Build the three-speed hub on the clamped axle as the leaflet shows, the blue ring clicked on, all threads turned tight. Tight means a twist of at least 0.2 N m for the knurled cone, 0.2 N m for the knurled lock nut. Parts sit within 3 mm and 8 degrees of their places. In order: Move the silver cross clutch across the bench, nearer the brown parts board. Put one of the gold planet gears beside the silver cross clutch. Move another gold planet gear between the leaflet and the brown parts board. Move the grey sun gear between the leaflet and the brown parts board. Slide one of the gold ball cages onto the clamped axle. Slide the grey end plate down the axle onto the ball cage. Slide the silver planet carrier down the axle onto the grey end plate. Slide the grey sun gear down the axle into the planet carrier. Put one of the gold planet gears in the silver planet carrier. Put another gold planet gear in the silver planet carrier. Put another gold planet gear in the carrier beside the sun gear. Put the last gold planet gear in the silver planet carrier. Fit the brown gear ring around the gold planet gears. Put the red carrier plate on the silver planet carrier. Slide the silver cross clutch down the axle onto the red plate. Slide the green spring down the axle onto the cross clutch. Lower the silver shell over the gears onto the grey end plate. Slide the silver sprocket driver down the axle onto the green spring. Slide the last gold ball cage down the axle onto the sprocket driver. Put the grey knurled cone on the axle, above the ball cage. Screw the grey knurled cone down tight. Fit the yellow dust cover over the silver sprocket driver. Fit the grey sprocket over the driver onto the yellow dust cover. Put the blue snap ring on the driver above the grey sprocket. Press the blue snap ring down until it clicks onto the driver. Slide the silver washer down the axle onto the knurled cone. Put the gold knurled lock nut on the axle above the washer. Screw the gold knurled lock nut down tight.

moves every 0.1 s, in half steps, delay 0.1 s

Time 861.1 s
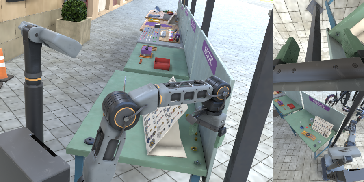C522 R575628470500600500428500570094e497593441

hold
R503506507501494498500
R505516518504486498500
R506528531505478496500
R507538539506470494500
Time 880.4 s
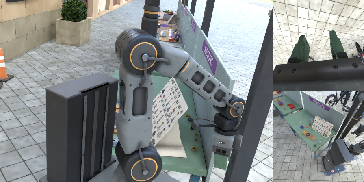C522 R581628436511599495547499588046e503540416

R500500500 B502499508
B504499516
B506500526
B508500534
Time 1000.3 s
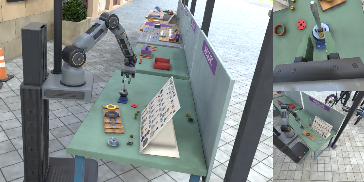C522 R501661690491559420401500511028e464566695

R535492485
R540506462
R542516442
R543524423
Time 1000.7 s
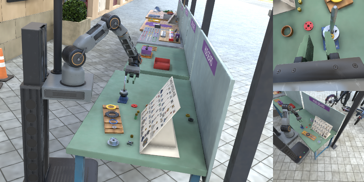C522 R510661683491559420401500511028e469567691

R540530409
R537534399
R530534395
R521530394
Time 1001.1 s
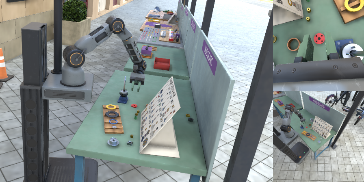C522 R518668663491559420401500511028e476570682

R515528392
R509528390
R505528392
R501530406
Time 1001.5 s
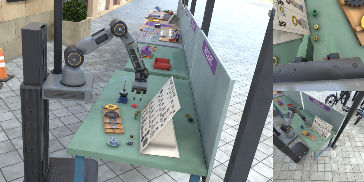C522 R520674640491559420401500511028e481572670

R499532422
R499532448
R500530471
R501518488
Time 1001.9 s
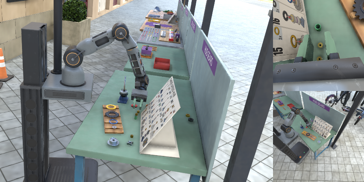C522 R520680628491559420401500511028e485576664

hold
hold
hold
R501500503500500500496
R500502500
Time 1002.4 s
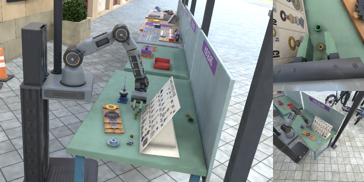C522 R520681628491559420401500511028e485577664

R500512500
R501520498
R501524498
R501520498
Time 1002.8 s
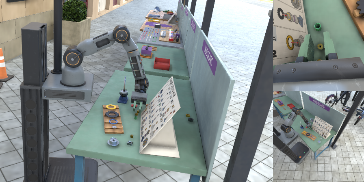C522 R521684628491559420401500511024e487579664

R500512500
hold
hold
R500498500500500500495
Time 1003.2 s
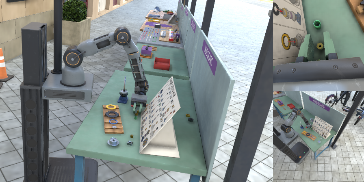C522 R521686628491559420401500511024e488581664

hold
R498500499
R498502499500500500495
hold
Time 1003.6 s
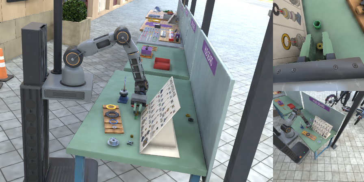C522 R520686627491559420401500511013e488580664

R500500500500500500496
hold
R500498500500500500496
hold
